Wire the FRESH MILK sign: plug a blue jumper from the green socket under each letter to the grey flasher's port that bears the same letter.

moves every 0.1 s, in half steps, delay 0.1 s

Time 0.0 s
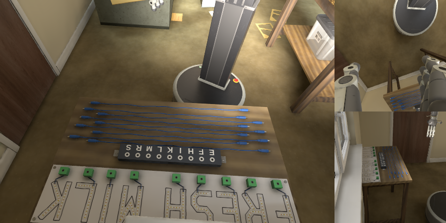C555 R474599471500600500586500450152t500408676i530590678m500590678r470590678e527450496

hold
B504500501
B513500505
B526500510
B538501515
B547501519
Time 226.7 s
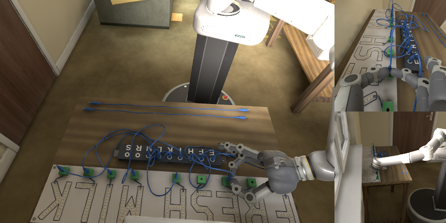C555 R552648293420559504505500600002t500485659i530595677m500511662r470595676e631580382

R500508500
hold
hold
R500506500t500523483i500503498m500465471r500503499
R500502500t500513490i500514492m500479484r500514492
R499500502t500500497i500524486m500499495r500520488
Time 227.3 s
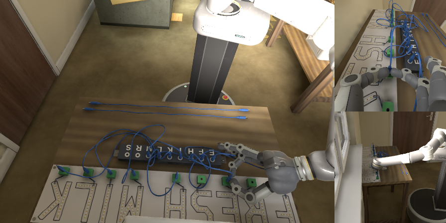C555 R552648293420559504506500600002t500485660i530598675m500511662r470599675e631580382

R499498502t500495499i500521487m500507498r500526483
R497494500t500495499i500516489m500508498
R496490499t500495499i500507494m500508500r500511491
R488492499t500498500i500505496m500503501
R484496501i500505496
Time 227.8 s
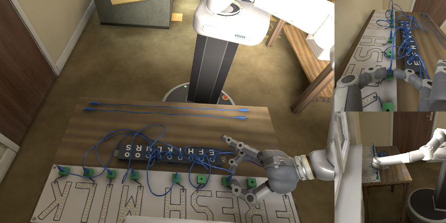C555 R551647293420559504506500600014t500481658i530620661m500518660r470623658e631579382

R490500500i500505496
Rm500499500
R500500500
Ri500501499
Rt500504500m500495500
R501498498t500505500
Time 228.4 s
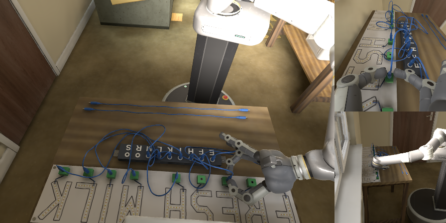C555 R549647293420559505506500600014t500480658i530625657m500518660r470624657e631579381

Rm500495500
Rt500504500m500495500
R500502500t500504500m500498500
Rt500507495i500497503m500487492r500497503
R499504502t500514489i500493506m500474481r500495505
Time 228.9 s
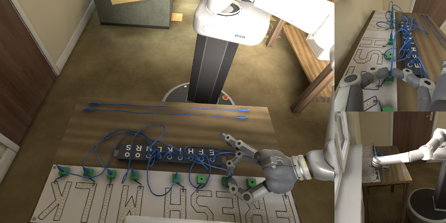C555 R549647293420559504506500600004t500485659i530625657m500513661r470624657e631579381

R499506502t500520484i500493506m500466471r500493506
R500508500t500521485i500492506m500466473r500492506
R500510500i500492506m500466474r500492506
R500514500i500492506r500492506
R499516502i500492505m500467475r500492505
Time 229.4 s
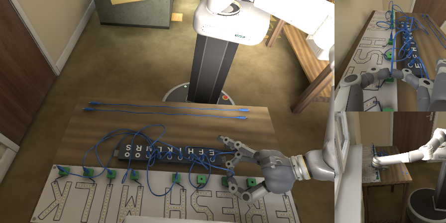C555 R549647293420559504506500600000t500487656i530614666m500511658r470615665e630580381

R499518502t500520487i500492505r500492505
R500520500i500492505r500492505
R500522500i500492505r500492505
Ri500493504r500492505
hold
